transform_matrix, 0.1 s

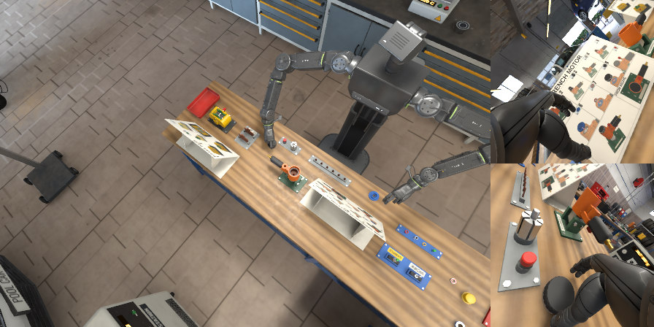R 450 -366 46, 0 0 -100, 71 70 0, 72, tips 13 -4 104, 20 81 106, 5 82 106, -9 34 55, -18 33 50. L 412 345 218, 34 0 -94, -87 38 -31, 58, tips 12 -4 105, 20 -74 106, 5 -75 106, -8 -34 56, -18 -33 50. Base. Camera 996 97 1548, -20 -31 -93, -64 76 -12
right matrix: -0.702 0.712 0.001 0.450 0.712 0.702 -0.003 -0.366 -0.003 -0.001 -1.000 0.046; gripper: 0.072; thumb: 0.013 -0.004 0.104; index: 0.020 0.081 0.106; middle: 0.005 0.082 0.106; ring: -0.009 0.034 0.055; little: -0.018 0.033 0.050
left matrix: -0.351 -0.872 0.340 0.412 -0.927 0.375 0.004 0.345 -0.131 -0.314 -0.940 0.218; gripper: 0.058; thumb: 0.012 -0.004 0.105; index: 0.020 -0.074 0.106; middle: 0.005 -0.075 0.106; ring: -0.008 -0.034 0.056; little: -0.018 -0.033 0.050
base: 0.000 0.000 0.000

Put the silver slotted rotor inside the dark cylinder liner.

right matrix: -0.702 0.712 0.001 0.450 0.712 0.702 -0.001 -0.366 -0.001 -0.001 -1.000 0.048; index: 0.020 0.081 0.105
left ring: -0.008 -0.034 0.055
